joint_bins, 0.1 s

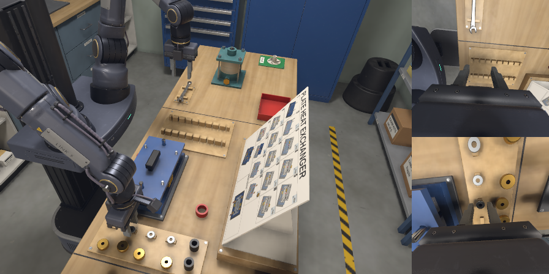R joints 37 26 13 107 -35 44 -1, 395 -394 38, 0 0 -100, 0 -100 0, 31. L joints -40 12 -24 111 -16 64 115, 371 155 202, 0 0 -100, 100 0 0, 50. Torso joints 482. Base. Camera 668 -753 756, -15 72 -67, 97 24 4

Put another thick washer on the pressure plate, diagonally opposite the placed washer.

128 129 127 128 127 126 129 71 128 128 128 128 128 128 128 116 128 128 128 128
